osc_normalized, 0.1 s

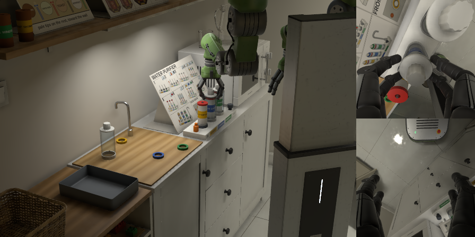R 366 -130 1031, 0 0 -100, 0 100 0, 126, tips 18 -74 147, 18 74 147, -18 74 147, -18 -74 147. L 593 144 953, 0 0 -100, -28 -96 0, 51, tips 20 34 146, 18 -34 147, -18 -31 146, -18 33 147. Base. Camera -1525 891 1749, 89 -25 -38, -27 -96 -1

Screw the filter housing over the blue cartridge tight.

[0.000, 0.000, 0.000, 0.000, 0.000, 0.000, -1.00, 0.000, 0.000, 0.000, 0.000, 0.000, 0.000, 0.000, 0.000, 0.000, 0.000, 0.000, 0.000, 0.000, 0.000, 0.000, 0.000, 0.000, 0.000, 0.07, 0.000, 0.000, 0.000, 0.000, 0.000, 0.000, 0.000, 0.000, 0.000, 0.000, 0.000, 0.000, 0.000, 0.000, 0.000]
